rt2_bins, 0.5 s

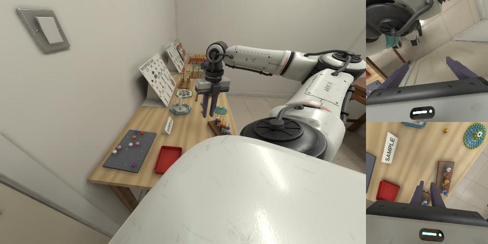R 252 -547 141, 0 0 -100, -75 -66 0, 23. L 195 285 290, 0 0 -100, 0 100 0, 128. Base. Head -60 39. Camera 113 -74 487, 39 -67 -63, -87 -50 0

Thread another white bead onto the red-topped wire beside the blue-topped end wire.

0 196 193 112 128 128 91 209 128 128 128 128 128 128 0 128 128 128 128 128
